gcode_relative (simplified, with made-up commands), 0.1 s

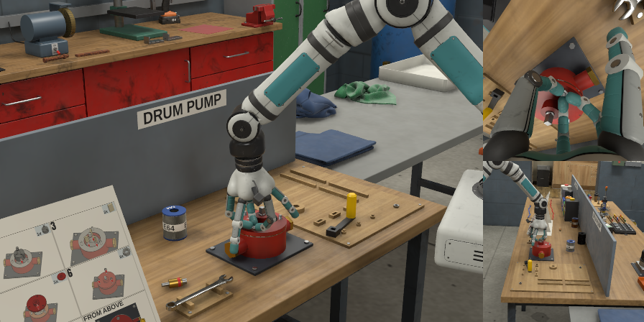R 578 80 918, -6 -7 -100, 94 -35 -3, 8, tips 0 -12 133, 96 -31 142, 7 10 133, -7 9 133, -99 -32 140. Base. Camera -1 1384 1613, 40 -85 -35, -91 -42 -1

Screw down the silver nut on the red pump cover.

G91 G1 X-0.4 Y-0.3 Z-0.1 A0.0 B-0.2 C5.4 S9.3
M100 (thumb) 0.0 -1.5 0.5
M100 (middle) 1.0 1.5 0.5
M100 (ring) -0.5 1.5 0.5
